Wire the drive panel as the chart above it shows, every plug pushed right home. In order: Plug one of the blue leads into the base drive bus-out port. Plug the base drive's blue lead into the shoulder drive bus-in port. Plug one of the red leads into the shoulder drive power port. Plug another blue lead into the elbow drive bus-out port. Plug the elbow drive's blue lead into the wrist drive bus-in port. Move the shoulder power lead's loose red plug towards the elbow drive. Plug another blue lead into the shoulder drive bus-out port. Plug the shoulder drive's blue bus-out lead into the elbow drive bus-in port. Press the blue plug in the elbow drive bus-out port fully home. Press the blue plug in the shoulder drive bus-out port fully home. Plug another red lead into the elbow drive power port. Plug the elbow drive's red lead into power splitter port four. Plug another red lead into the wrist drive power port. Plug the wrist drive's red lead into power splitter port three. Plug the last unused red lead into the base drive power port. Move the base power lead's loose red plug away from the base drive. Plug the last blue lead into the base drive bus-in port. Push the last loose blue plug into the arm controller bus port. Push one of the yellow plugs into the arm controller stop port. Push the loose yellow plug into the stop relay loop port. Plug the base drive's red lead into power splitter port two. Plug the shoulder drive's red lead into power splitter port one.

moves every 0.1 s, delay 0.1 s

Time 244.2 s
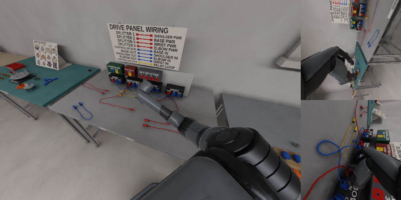C544 R493636415544569558414512550012t517527607i526566609m506544569r487540562e548610309 L356580275430563534470517406016t517476623i525431625m506456575r487460566e401542150 E469544

R508490454485514510500r500500504 L500500500
R521492455483516513500t500499500m500500503
R532495460482517515500
R539498465482517516500
R543500468482518517500
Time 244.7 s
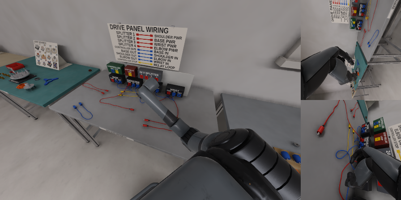C544 R502633391536590525428510568016t517524608i526569609m506544574r487540566e551617299 L356580276430563534470517406016t517476623i525431625m506456575r487460566e401542151 E469544

R545501468483519519500
R546501468484519519500
R546501468486518520500
R546501468488517520500
R546503467489516519500e514508463
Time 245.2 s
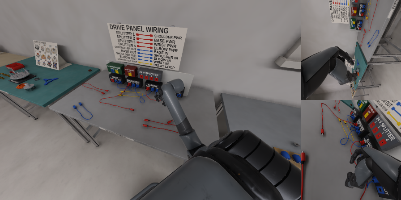C544 R524633373503600492450509586016t517524608i526569609m506544575r487540567e556624283 L356580275430563534470517406016t517476623i525431625m506456575r487460566e401542151 E469544

R546503467491515518500e523504462
R543504469493513516500e528500461
R537506472495510513500e528496462
R527510479497506508500e525494469
R517512486e515496478
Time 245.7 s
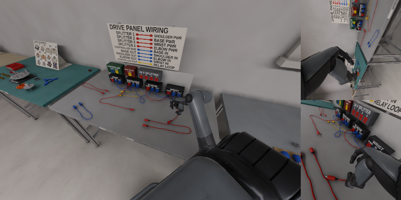C544 R545635356472594483469508595016t517524608i526569609m506544575r487540567e567625263 L356580276430563534470517406016t517476623i525431625m506456575r487460566e400542151 E469544

R508508493
R502503498
hold
hold
R489506493500501500500t501503500i500498501e499499491
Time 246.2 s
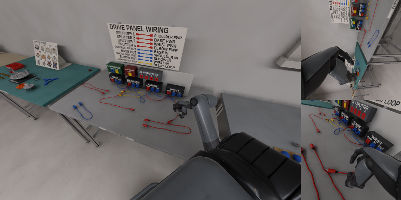C544 R548638353471594482469508595016t517524608i526569609m506544575r487540567e571624256 L356580275430563534470517406016t517476623i525431625m506456575r487460566e401542150 E469544

R478513487t501503499i500497499e503497481
R473518484500502500500t501511496i499490496m500500498r500500498e506496477
R475520485t500501499i500498499m500499500r500501500e509494479
R484519490500501501500t500507498i499493498m500500498r500500498e506495485
R493517496t499496502i500504502m500500501r500500501
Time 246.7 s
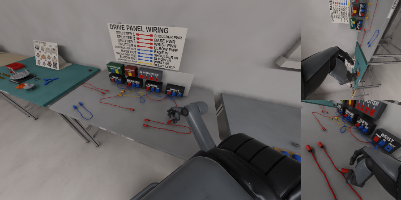C544 R537646347471594483472509595006t518530606i525562607m506544574r487541566e574623248 L356580276430563534470517406016t517476623i525431625m506456575r487460566e401542151 E469544

R496511502
R497504505t500495502m500500502
R498503504502500501500i500502501e502499499
R499505501505500503500e505497492
hold
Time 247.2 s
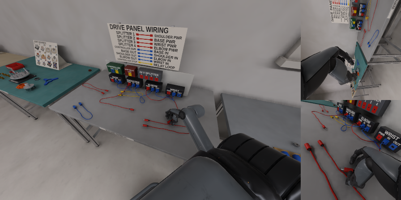C544 R535651348469594485472506596011t517527608i526566609m506544575r487540566e574622246 L356580275430563534470517406016t517476623i525431625m506456575r487460566e401542150 E469544

hold
hold
L500500501
Rt500501500i500499500
Rt500502499
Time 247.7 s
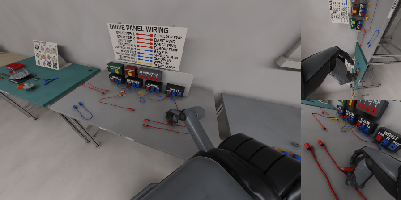C544 R535651348468594487472504596011t517527608i526566609m506544575r487540566e575621244 L356580276430563534470517406016t517476623i525431625m506456575r487460566e401542150 E469544

Rt500501500
Rt500504500i500495500
hold
Ri500495500
Rt500502500i500495500
